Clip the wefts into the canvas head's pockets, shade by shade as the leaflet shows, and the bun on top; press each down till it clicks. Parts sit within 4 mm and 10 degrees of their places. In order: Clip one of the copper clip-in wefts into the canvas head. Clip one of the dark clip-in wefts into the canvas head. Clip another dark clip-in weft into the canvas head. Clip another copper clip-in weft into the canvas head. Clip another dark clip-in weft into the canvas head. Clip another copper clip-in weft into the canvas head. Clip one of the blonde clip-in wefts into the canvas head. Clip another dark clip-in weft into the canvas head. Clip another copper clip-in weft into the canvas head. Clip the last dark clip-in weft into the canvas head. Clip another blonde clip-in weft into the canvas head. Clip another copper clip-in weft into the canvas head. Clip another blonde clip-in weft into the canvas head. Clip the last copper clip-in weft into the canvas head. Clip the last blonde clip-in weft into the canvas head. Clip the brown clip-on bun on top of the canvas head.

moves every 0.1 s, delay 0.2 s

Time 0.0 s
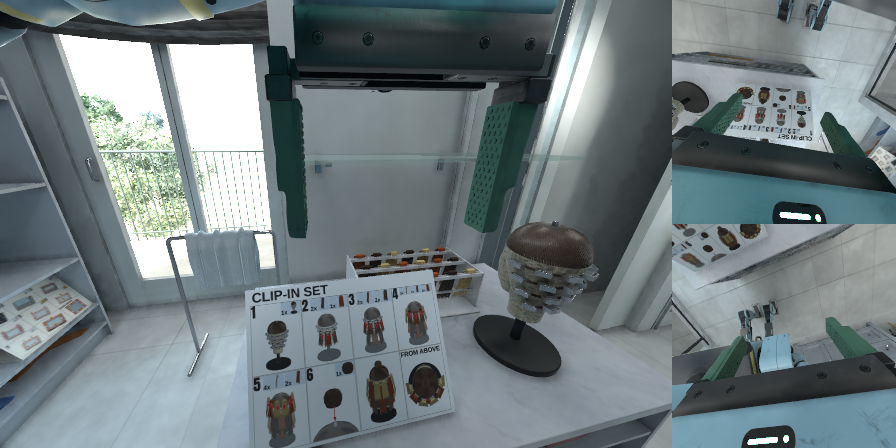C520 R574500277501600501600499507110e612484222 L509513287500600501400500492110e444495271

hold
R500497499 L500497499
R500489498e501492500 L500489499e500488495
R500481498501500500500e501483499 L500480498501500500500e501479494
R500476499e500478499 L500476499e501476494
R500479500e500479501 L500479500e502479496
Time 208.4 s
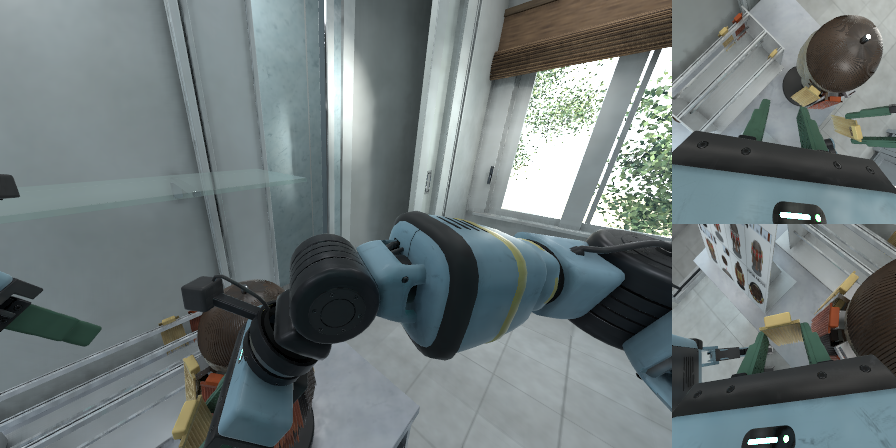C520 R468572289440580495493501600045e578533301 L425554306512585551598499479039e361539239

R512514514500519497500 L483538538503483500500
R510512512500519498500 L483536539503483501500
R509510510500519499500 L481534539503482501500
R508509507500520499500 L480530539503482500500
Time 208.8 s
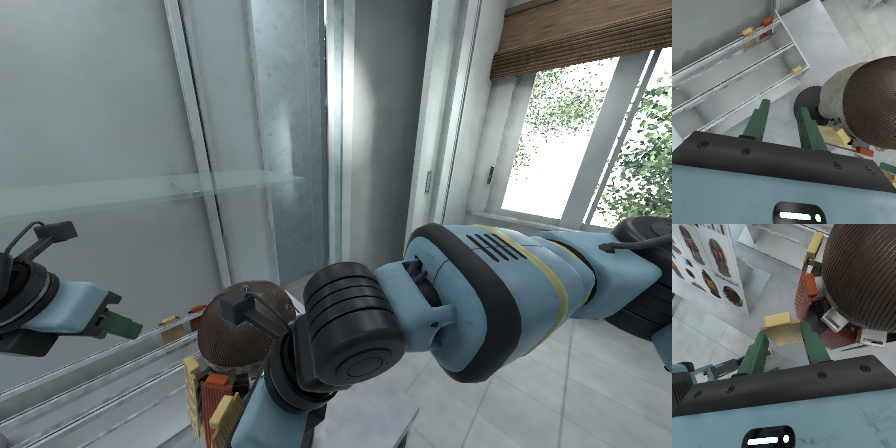C520 R473578294443582509517501598045e580531300 L419568320501584554600499501039e362542242

R507506504500522499500e492488498 L480525538502481500500
R506504501500525499500e486486498 L480521537501481501500
R506501501500527500500e482487498 L480518536500481501500e516501526
R505500501500527500500e479488498 L481517535499482500500e519500526
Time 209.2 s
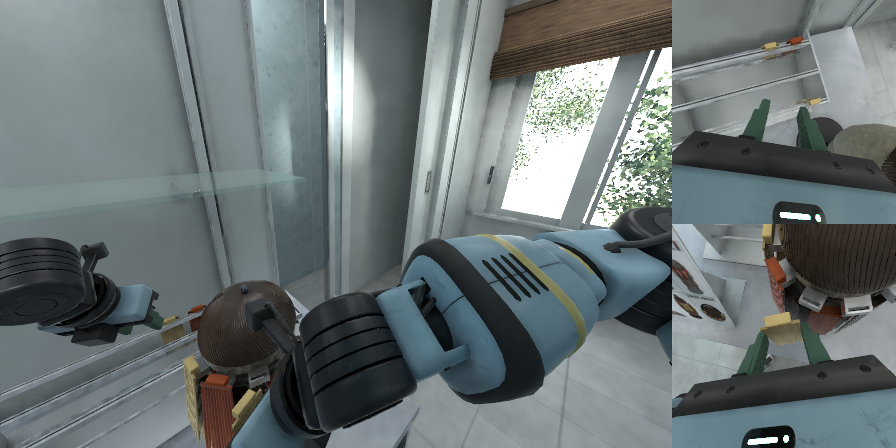C520 R476582297449582526546501589045e578527299 L410581337485583554596499528039e366546251

R503499503501525501500e478489498 L481517536499482499500
R501498505501522501500 L482520535498483498500
R499497507501519501500 L483521533498486498500
R497497509502514501500 L486522528498490498500
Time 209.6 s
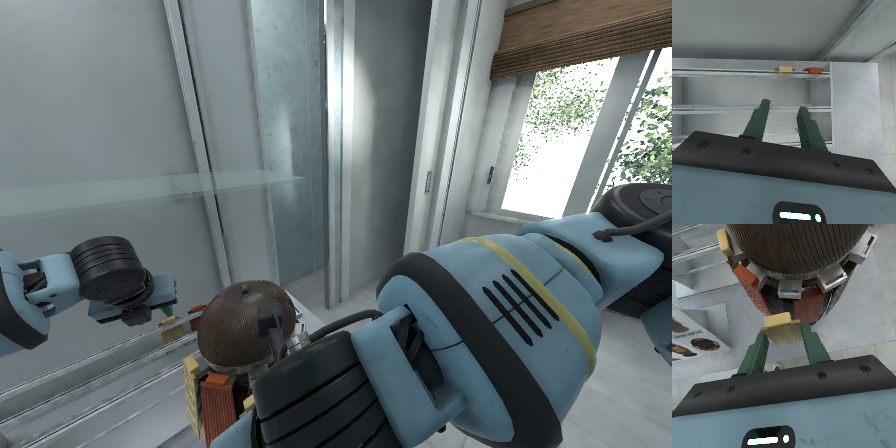C520 R478582298463582544577501564045e570522298 L401589352471584547585499553039e374547263

R497497510502510501500 L488521521498494499500
R497498509501506501500 L491518515499497499500
R497499506500503500500 L494515510
L497509507
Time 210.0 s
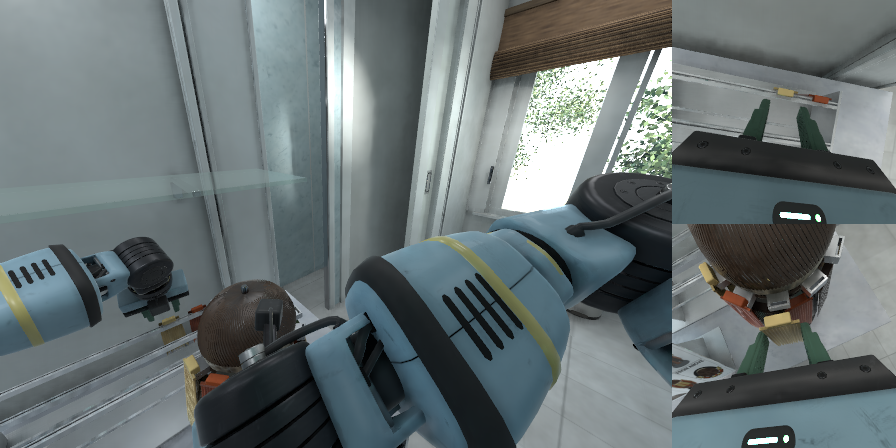C520 R478581301472580553589501545045e563520298 L394598364467586539575499566039e382551272

L498505503
L500502501
hold
L500500500500499500500
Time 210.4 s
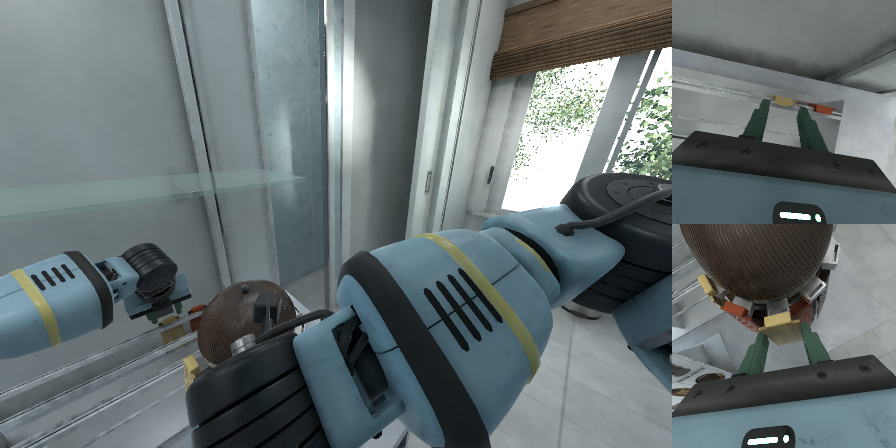C520 R477580303474580554591501543045e562520298 L392603368467586538574499567039e384553274

hold
hold
R500500501 L500500501
R500501502 L499502502
R499501503500500501500 L499504502
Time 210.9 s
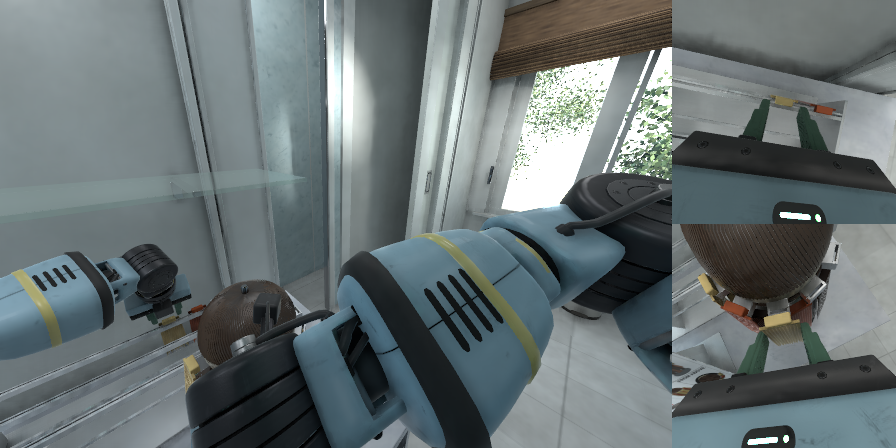C520 R477580303474580554590501543045e562520298 L392603368467586538574499568039e384553274

R498500504 L498505502
R498500505 L498505502
R498500505 L498505502
R498500504 L498504502
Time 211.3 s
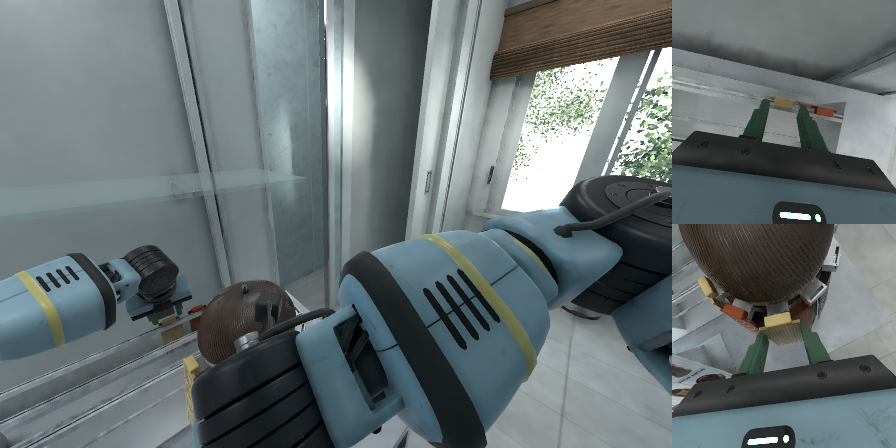C520 R476581304473580554590502543045e562521298 L391604368467586538574499568039e385554275

R499500502 L498504502
R500501501 L498505502
R500501501e499498499 L498505502
R500502500e500497499 L498504502
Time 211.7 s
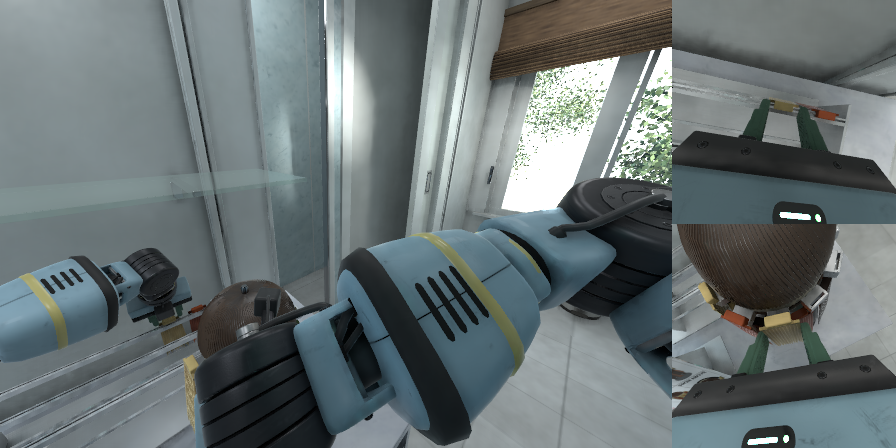C520 R476581306473580554590502543045e562522298 L390606369467586538574499568039e386555275

R500502500 L498504502
R500503500 L499504502
hold
R500503500 L500500500500500500476
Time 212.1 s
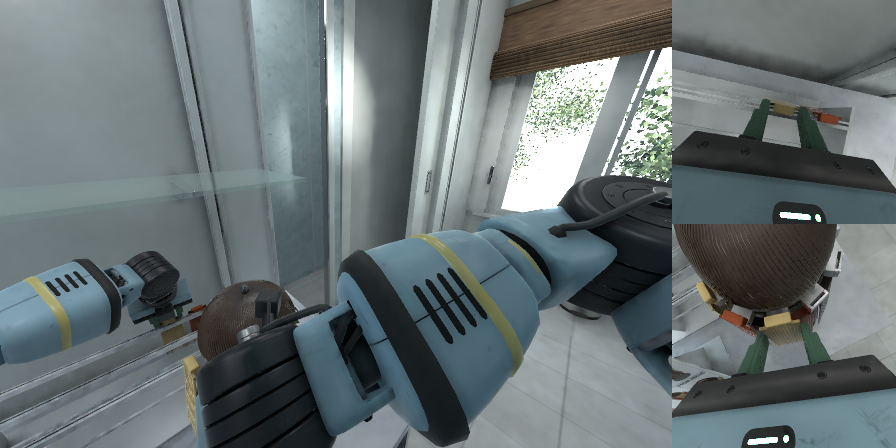C520 R476581306473580554590502543045e562521298 L389609370467586538574499568039e386556276

R500504500
R500505500
R500505500
R500506500
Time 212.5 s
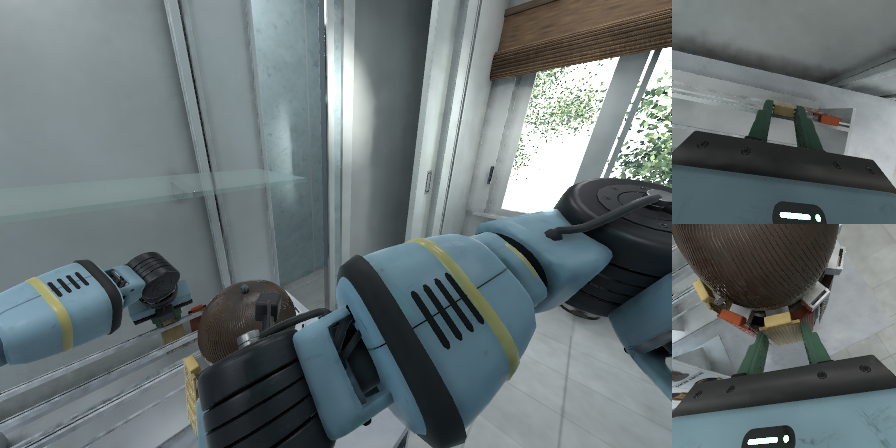C520 R476583306473580554590502543045e562522298 L389609370467586538574499568028e386556276

R500500500
hold
hold
hold
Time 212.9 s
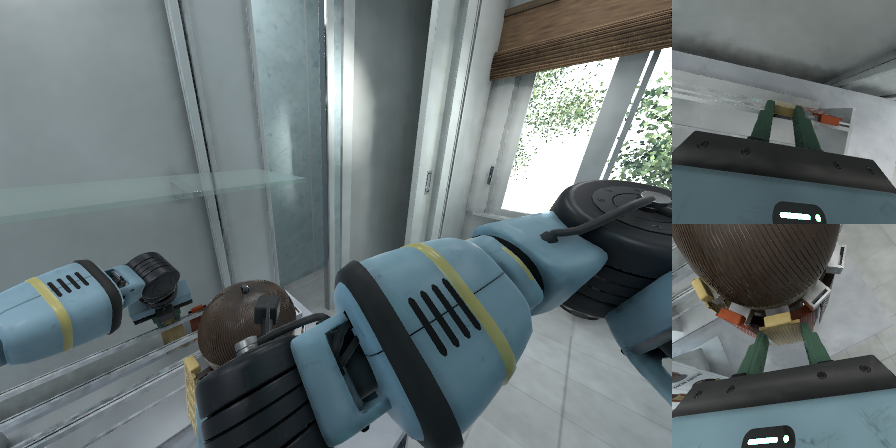C520 R476583306473580554590501543045e561522299 L389609370467586538574499568027e386556276

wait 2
R500499500500500501514
R500499500500500501504
L500497500
L500492500
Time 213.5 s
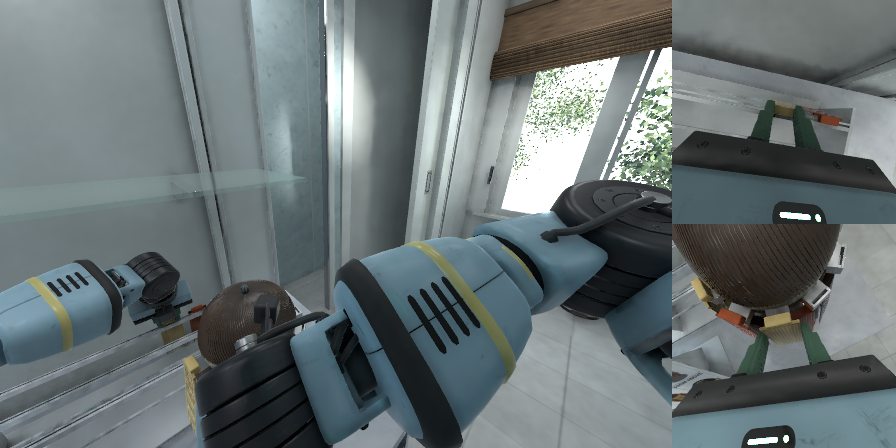C520 R476583306473580554590501543052e561522298 L389609370467586538574499568027e386556276

L499483500501501501500
L499474500503502502500
L499469498505503504500
L499467495507505506500
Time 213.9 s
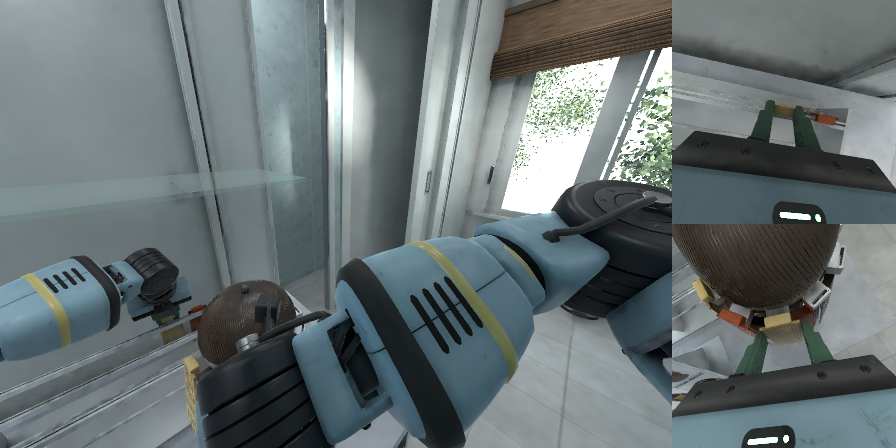C520 R476583306473580554590502543049e562522298 L389605370466586539574499567027e386554276

R501500497 L501468492509507508500
R504499492500499499500 L504468488511509509500
R506497489499497499500 L508472483512511508500
R506495488499493499500 L512475479512512507500
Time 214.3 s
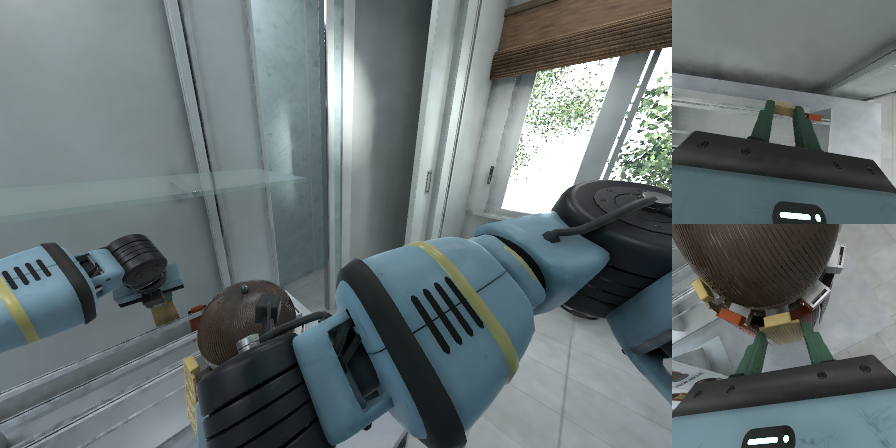C520 R476583305473580554590502543049e562522298 L389591368462578550579499561027e380550270

R506493490498488499500 L517480475510514506500e478495470
R506489494498482499500 L521484472508516504500
R506486499498477499505 L524487470506517502500
R505485503498474499500 L525490469504518501500
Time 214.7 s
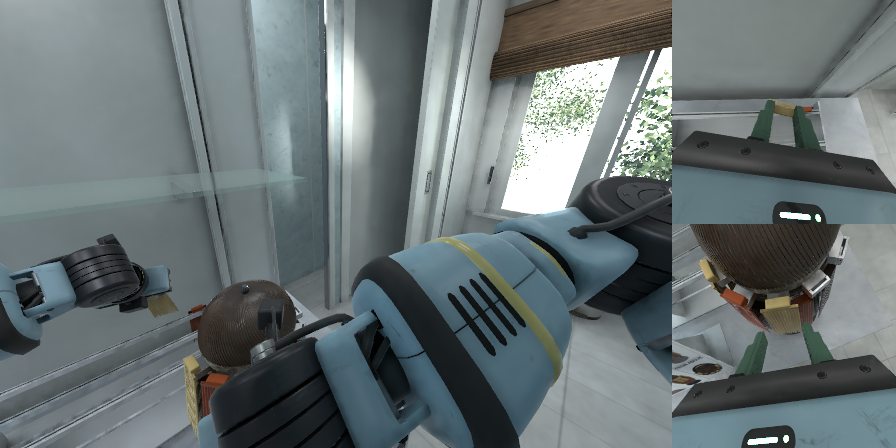C520 R479580301467581548583501555049e570521298 L396579358467562571590499543027e368548255

R503483506499474499500e531505497 L525491471501519500500
R502482507500474500500e526504496 L525490471499520500500
R499482507501475501500 L524487470497519500500
R497483505501476501500 L522485470496519499500
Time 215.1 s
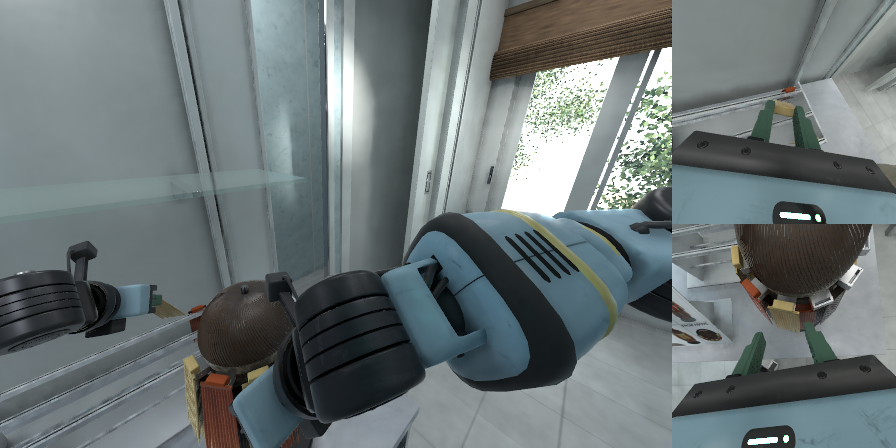C520 R480573302453583531557501582054e583523297 L407574344487558580599499517027e362548242

R494483503500478501500 L521482470494518499500
R491483500500479501500 L520478468492518500500
R487483495501479501500 L520473466492517501500
R482483491501478501500 L519469462491517502500
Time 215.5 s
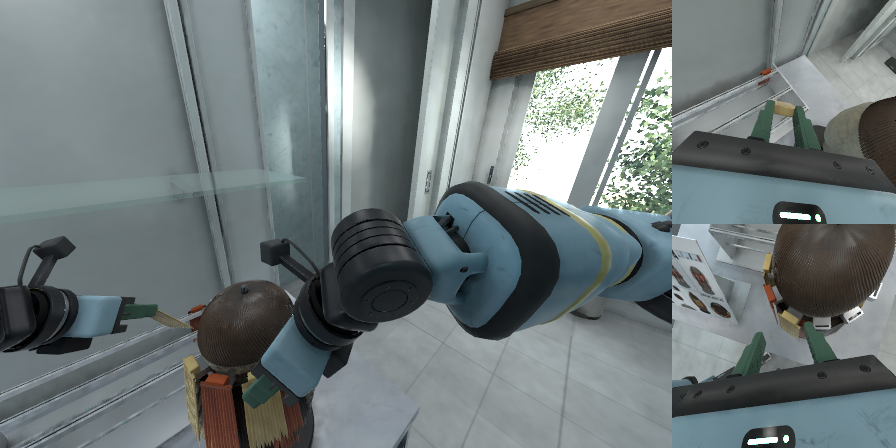C520 R479566304445582516529501596054e586527297 L415568333506562578600499493027e359547235

R478480488501477502500 L519468460491516502500
R475477488500476502500 L518466459491514502500e502484497
R477475491500475502500 L519467458491512503500e503482501
R480474495500474502500 L521469457491512504500e506481507
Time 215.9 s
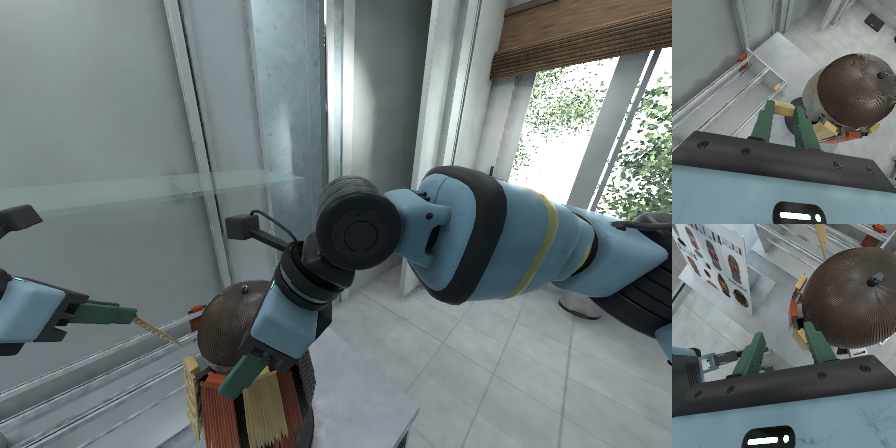C520 R472558300441581497496501600054e579530300 L424556316522571567595500469027e358543231

R484476498500474501500 L523474460491512504500e506481509
R485479500499474501500 L525480463491513504500e508482514
R486485499499477502500 L525489470491513504500e509487519
R486493496500480502500 L524498478492512504500e509490520
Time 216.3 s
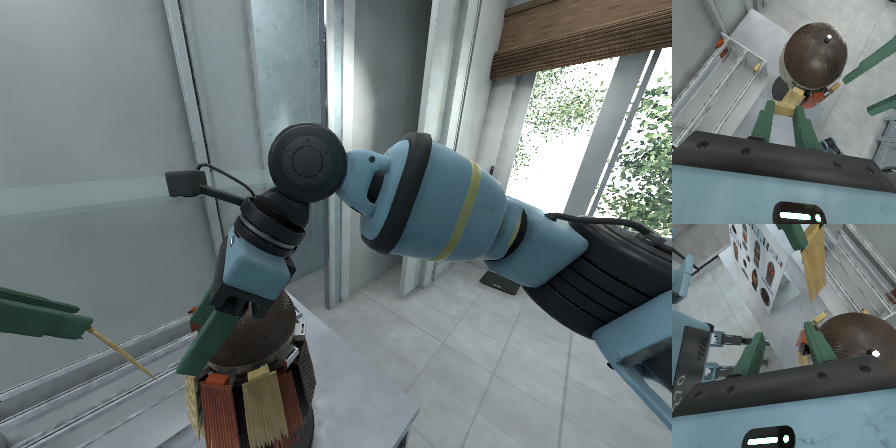C520 R463547298445579474458501591054e564531302 L433543298528580554588500453027e360535232

R485499494500483501500 L522505486494510503500e508493517
R484504491500487501500 L519509492496508502500
R487509491500491500500 L513510496498506502500
R492507494500496500500 L508508499499504501500
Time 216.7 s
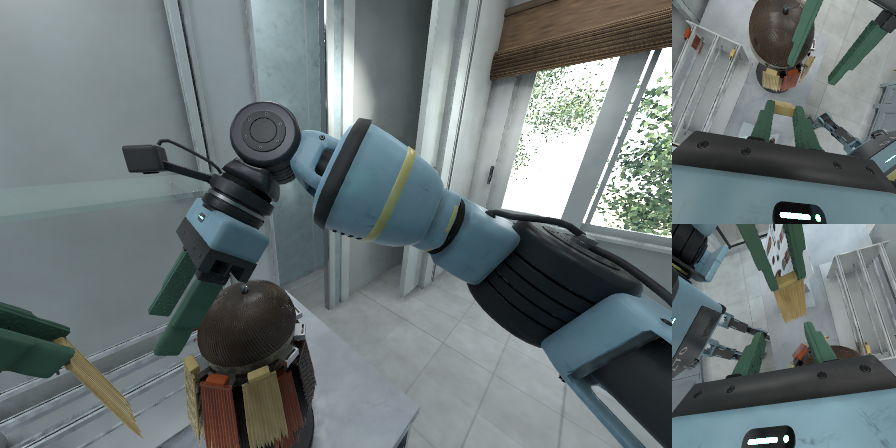C520 R457543296454578457432500573054e549532300 L443541288531586540579500438027e364531239

R496505496 L505506500
R499502498500500500500
hold
hold
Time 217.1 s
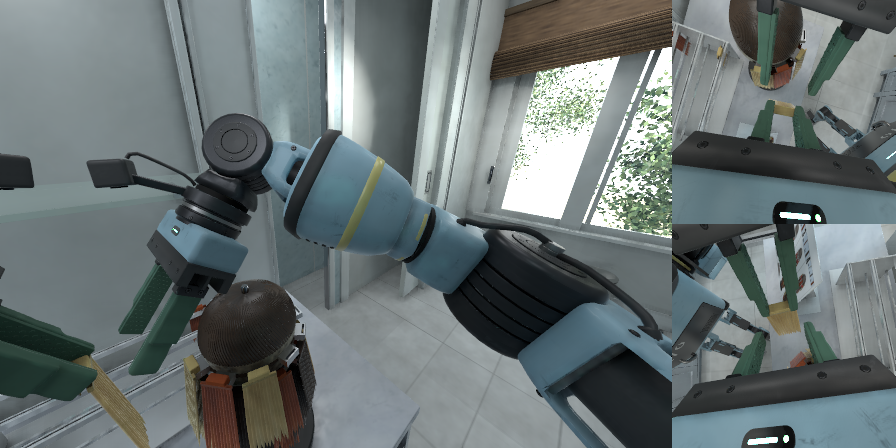C520 R453546293458578453426500567054e544534300 L447545287532588536575500434027e365530242

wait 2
R498505498
R495509495
R493511493e499502500
R493511493
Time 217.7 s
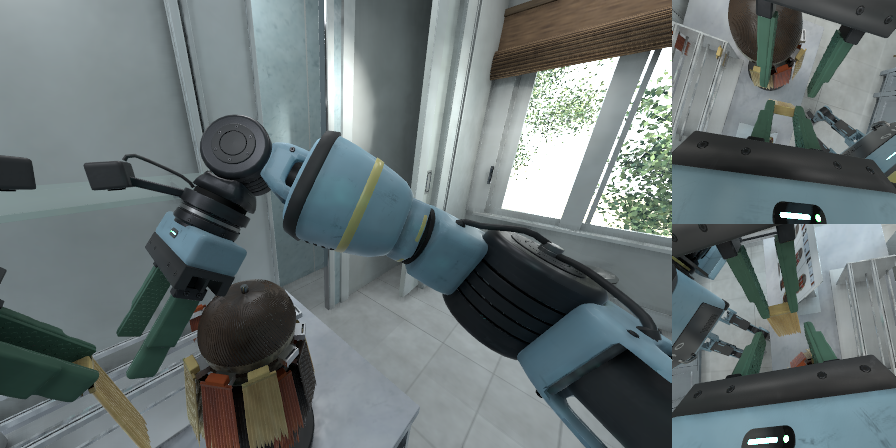C520 R453547292458578453426500567054e544535300 L447545287532588536575500434027e365530242

R495510494
R496509494
R497506496
R498505498
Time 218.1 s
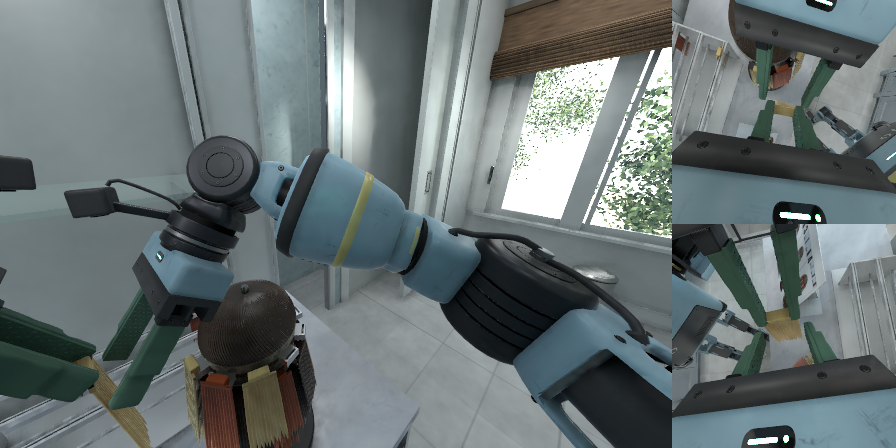C520 R450552290458578453426500567054e543536300 L447545287532588536575500434027e365530242

R499503499
hold
hold
R500500500500500499479
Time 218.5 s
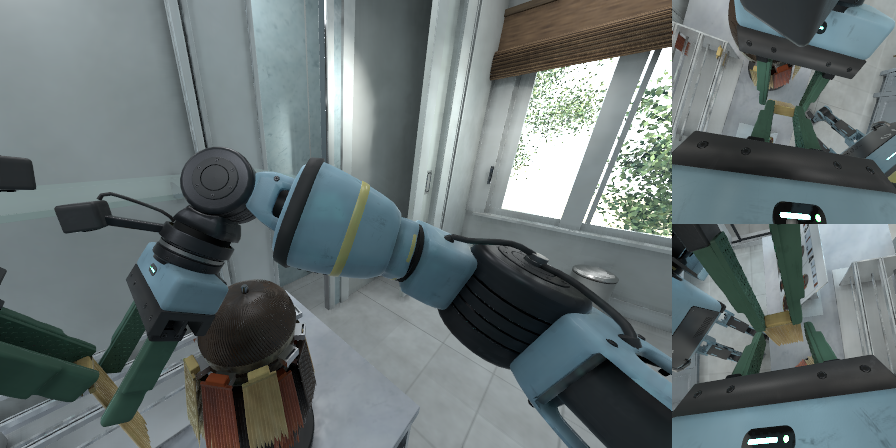C520 R449554289458578453426500567054e543537300 L447545287532588536575500434027e365530242

hold
R500500500500500500500
hold
hold
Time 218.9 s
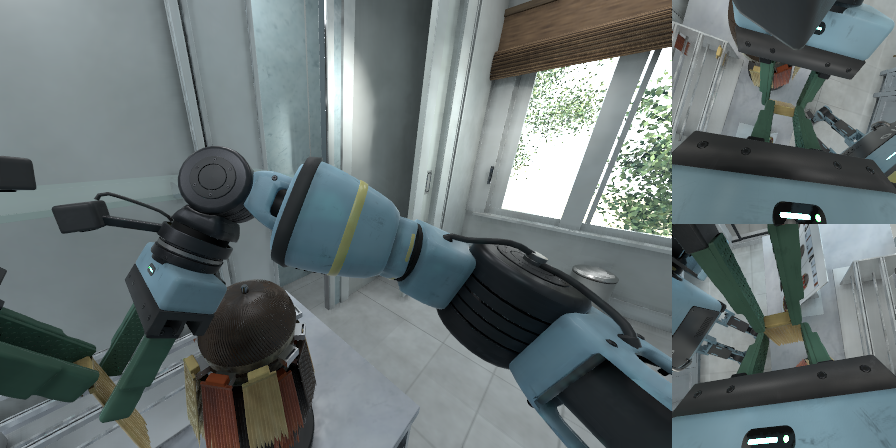C520 R449554289458578453426501567045e543537300 L447545287532588536575500434027e365530242

hold
L499500500500500500515
L500500501500500500512
L500500500
L500500500
R502501502 L499497499
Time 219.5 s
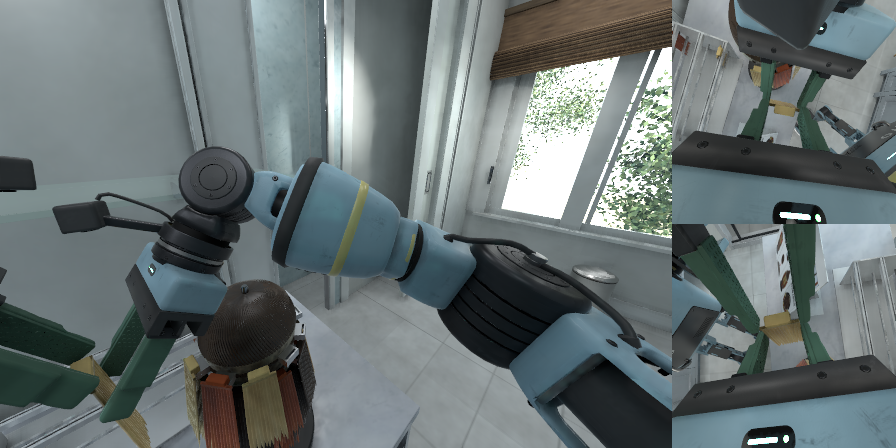C520 R449554289458578453426501567045e543537300 L447545287532588536575500434040e365530243

R505504505 L497493498500499500500
R512509507500502500500 L492488498500497500500
R520514508499504501500 L487485501501494499500
R527515506499509501500 L482488508502491498500
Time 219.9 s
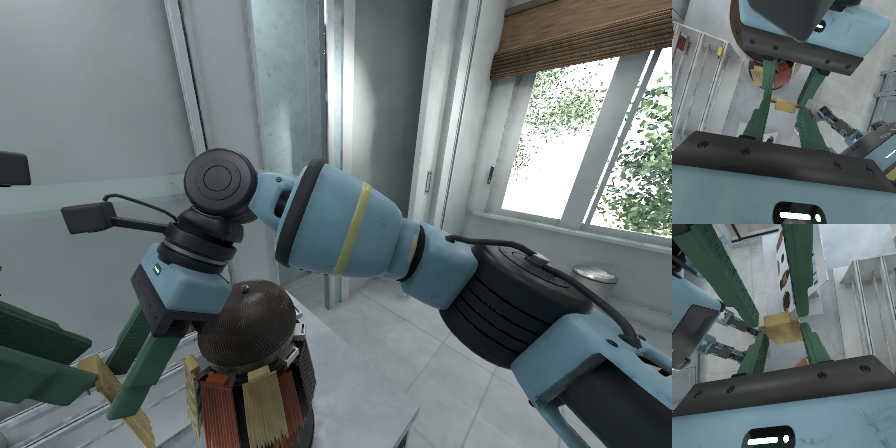C520 R450555290458578453426501567045e544538300 L446544287532588536575500434039e365530242

R531515501499515501500e550509507 L477494515503487498500
R531513496500521500500e553501503 L476504521503484498500
R530511494501525498500e551492498 L477513528504482499500e494510493
R527509496501526496500e543486494 L480523533504482499500e496510497
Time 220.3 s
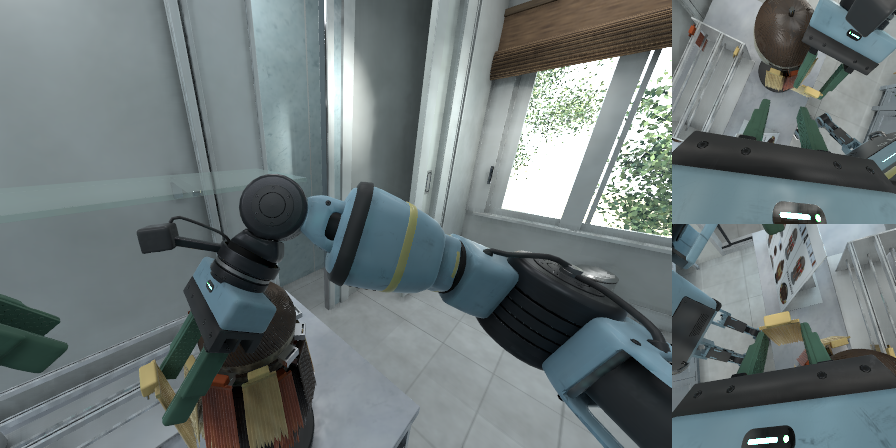C520 R463562291449577461440500580045e566542304 L437539291528586544585499447039e363532237

R524509501501526496500e534482492 L483531537503482499500e498508501
R523513507501526496500 L485537539502483499500e500511507
R523513512501525496500 L487538540503483500500e501511511
R527515516500525497500 L488538540503483500500
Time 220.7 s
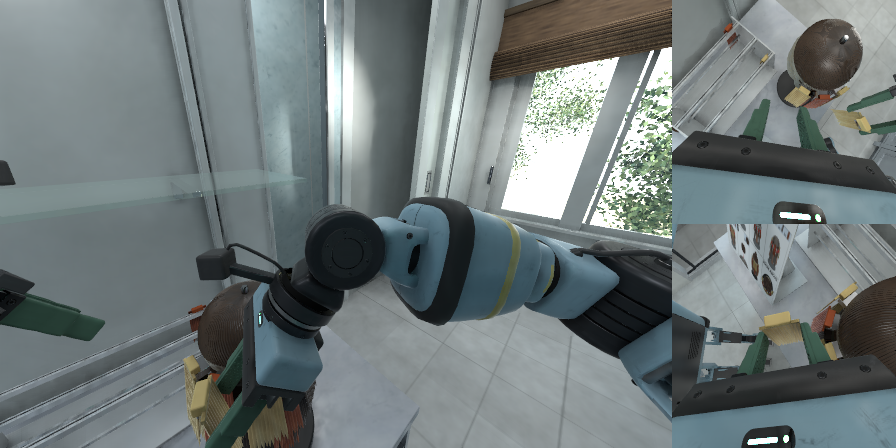C520 R473566291442580482471501596045e579538302 L430548304518583552595499469039e362536237

R532518521500525500500 L489537541503483500500
R532519524500525502500 L489536541503483500500
R529517525500524502500 L489533542503482500500
R520514524501521502500 L488529543503482500500
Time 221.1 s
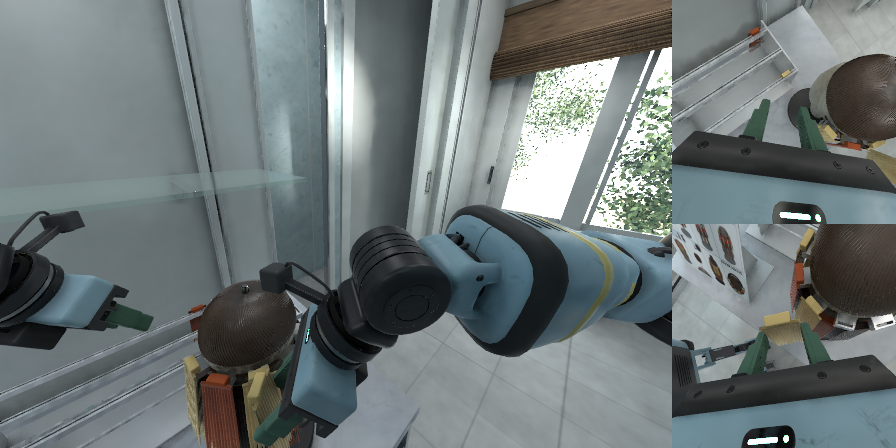C520 R484572297442581505508500600045e593534298 L424564321505581558600499494039e363540244

R510511522501518501500 L487525542503481501500
R500509521500515500500e494498502 L487523541503481501500e519503528
R493506519500511500500 L488520541503481501500
R490503515500507500500 L489520541502481501500
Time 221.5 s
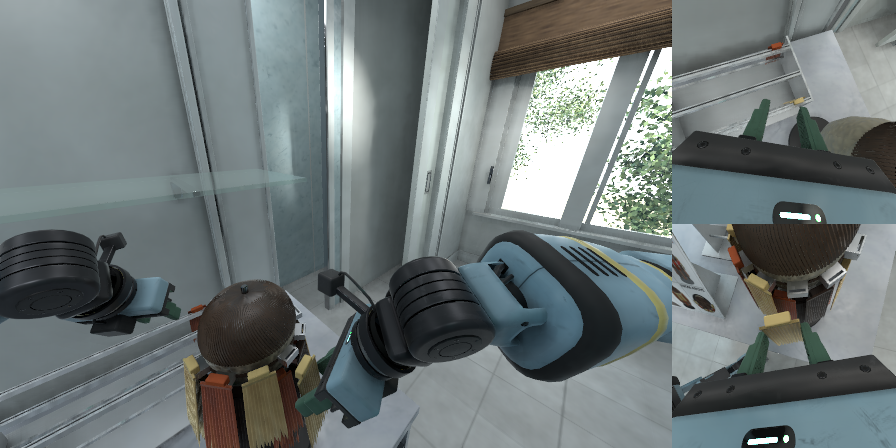C520 R493579308444579524540501592045e600537295 L418577339488579560598499521039e369544255

R492502509500504499500 L491522540502482501500
R495500505 L491523540502482501500
L490525540502483501500
L490526536501486501500
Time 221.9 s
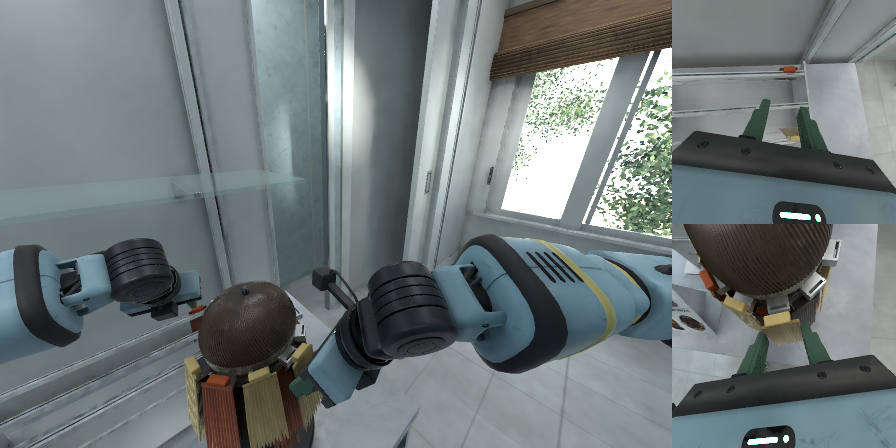C520 R490581314448580530550501586045e595537297 L413587357471577556588499547039e379547268

L490525530501490501500
L491522524501494501500e520509515
L492519517501497500500e514507511
L494514511
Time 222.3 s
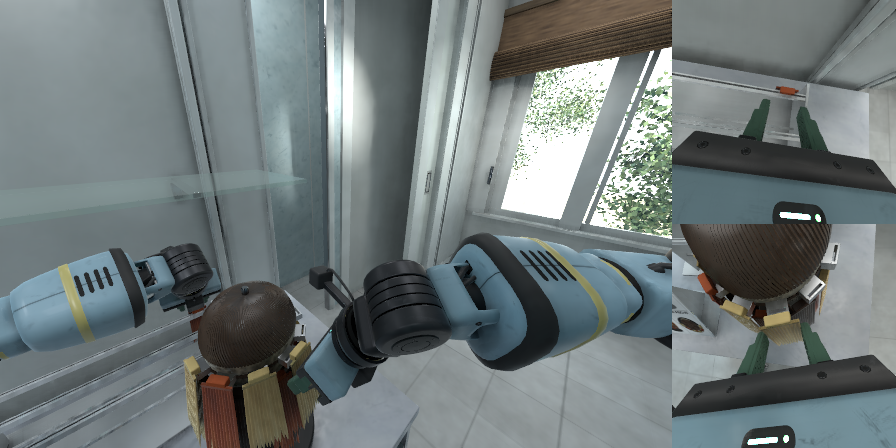C520 R489581315448580530551500586045e595537297 L408597372459576549576499565039e391552280

L496508507500499500500
L498505504
hold
hold
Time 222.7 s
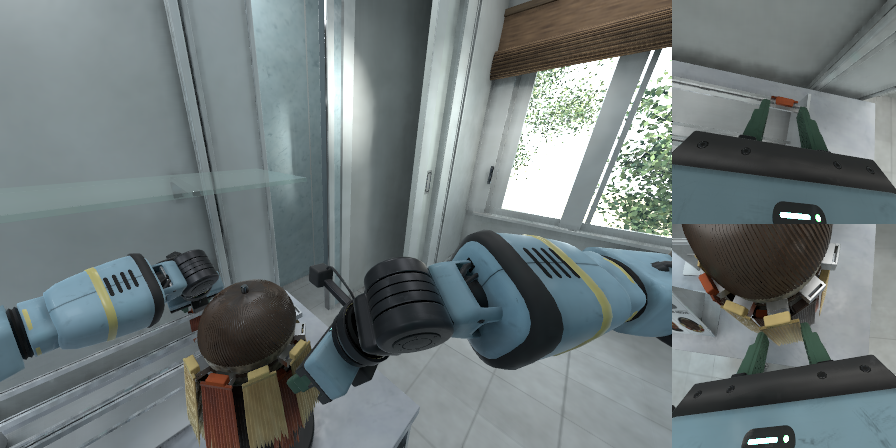C520 R490580314448580530551500586045e595536297 L404603378457576548574499568039e395554282

hold
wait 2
R499500500 L500501501
R498501501 L499502502
R497501502 L498504502
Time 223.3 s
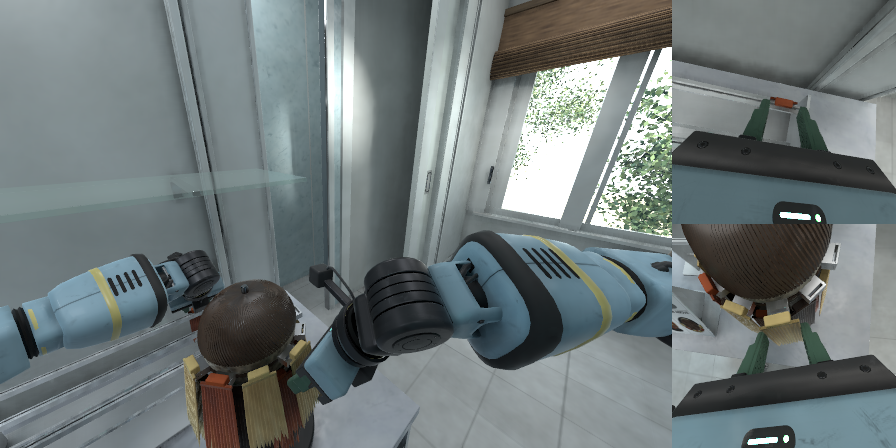C520 R490580314448580530551500586045e595536297 L404603378457576548574499568039e396554283

R496500502 L497504503
R496500502 L497504503
R496500503 L498504503
R496500503 L498504502
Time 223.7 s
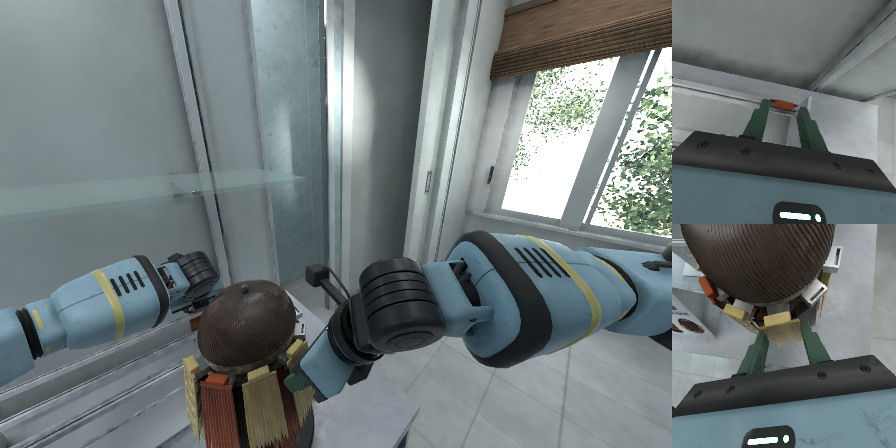C520 R488581315448580530551500586045e593536298 L403605379457576548574499568039e396555283

R497500501 L498504502
L498504503
R500501500 L498504503
R500502501 L498504502
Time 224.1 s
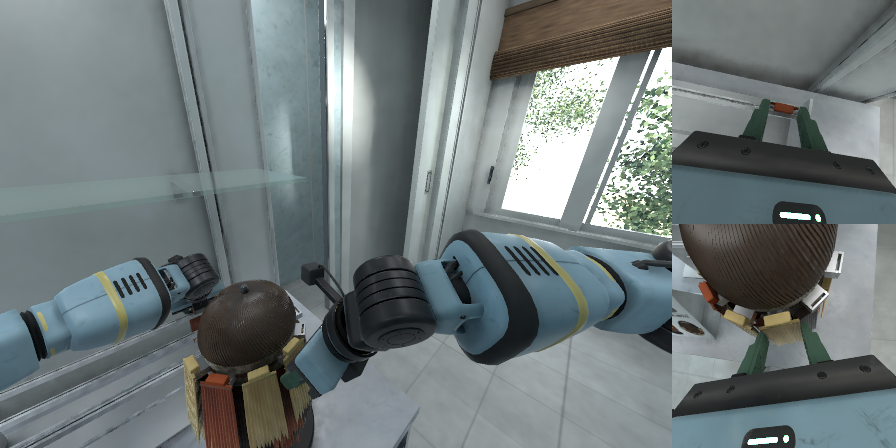C520 R487581316448580530551500586045e592536298 L402607380457576548574499568039e397556283

R500503500 L498504502
R500503500e500499500 L498503502
R500502500e500499500
R500502500499500501500 L500500500500500500476
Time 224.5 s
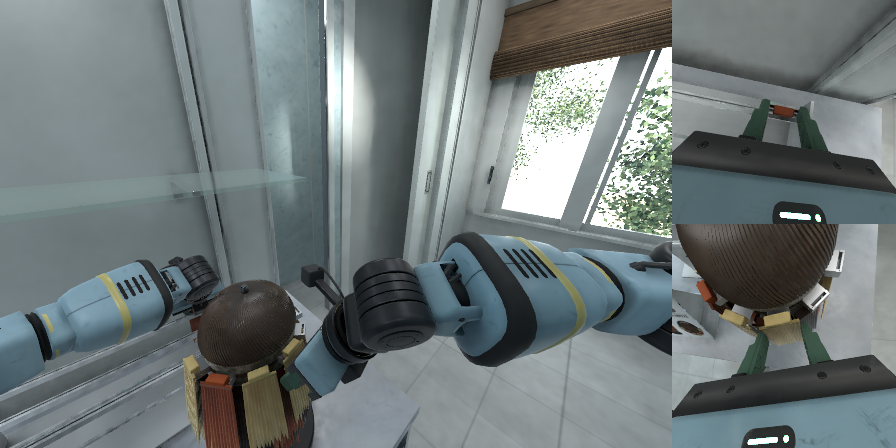C520 R487582316448580530551500586045e592537298 L401609382457576548574499568039e398557284

R500505499
R500504500
R500504500
R500506500
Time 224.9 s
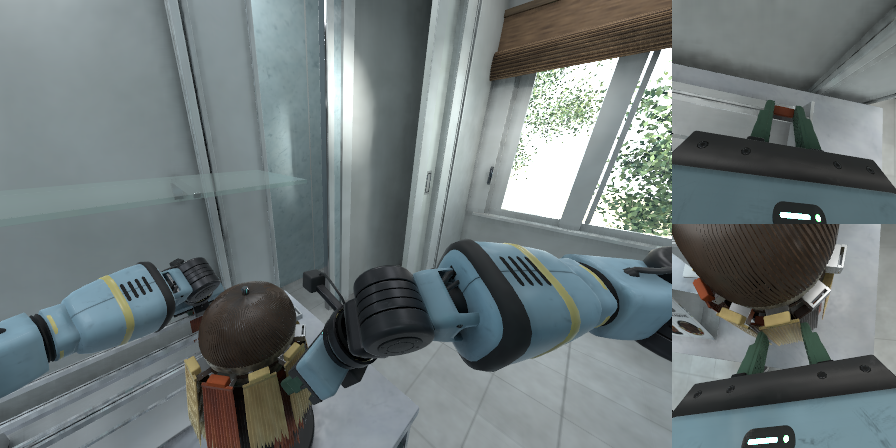C520 R487584316447580530551502586045e592539299 L401610382457576548574500567027e398558284

R500500500
hold
hold
hold
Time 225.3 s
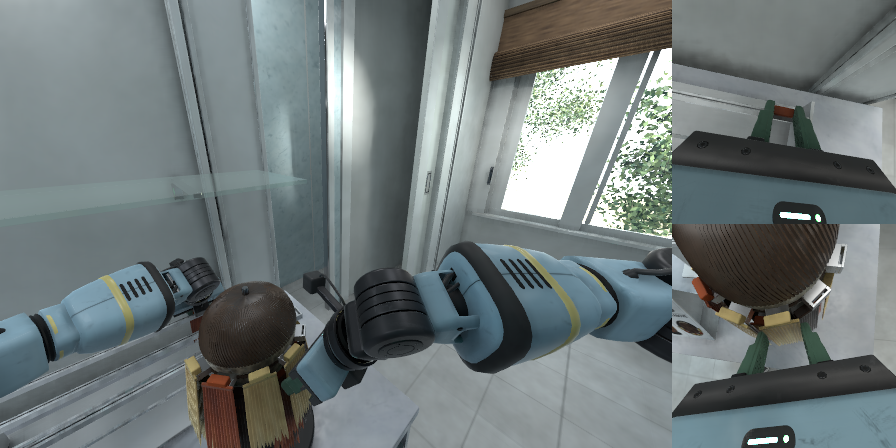C520 R487584316447580530551501586045e592539299 L401610382457576548574499568027e398558284

hold
hold
R500499500500500500514
R500499500500500500504
L500499500
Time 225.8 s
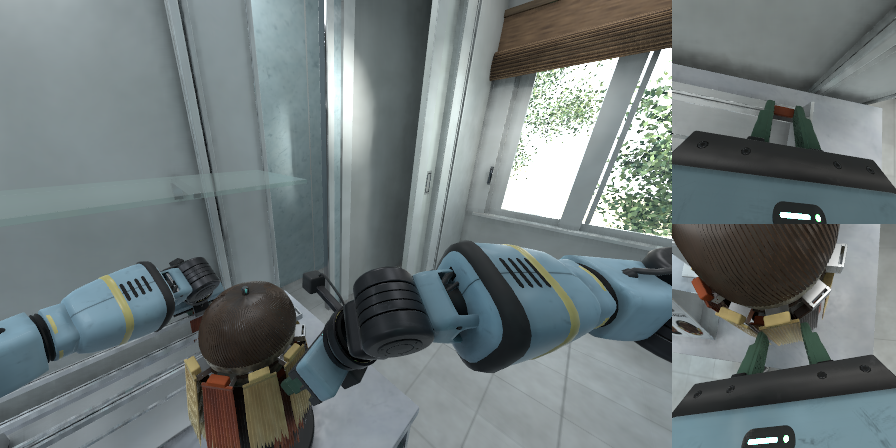C520 R487584316448580530551501586047e592539299 L401610382457576548574499568027e398558284

L500494500
L500487500
L499478499502501502500
L497471498504503503500
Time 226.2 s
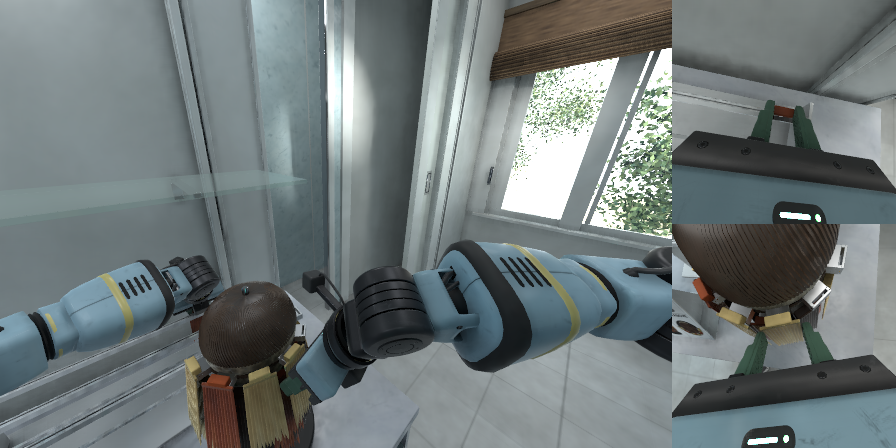C520 R487584316448580530551501586049e592539299 L401608382457576548574499567027e398557284

L496464495506505505500
L496462490509507507500
L499463483511509509500
L502466478511511508500
